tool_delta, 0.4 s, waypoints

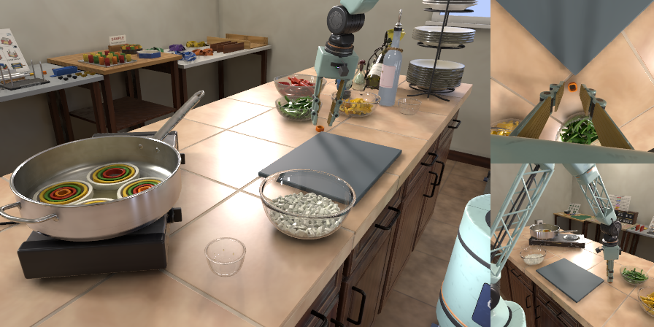R 278 439 1304, -8 98 16, -100 -8 -2, 43. Base. Camera 493, 0 43 90, 100 0 0

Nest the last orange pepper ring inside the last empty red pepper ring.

R499502521497493500500 B499500500
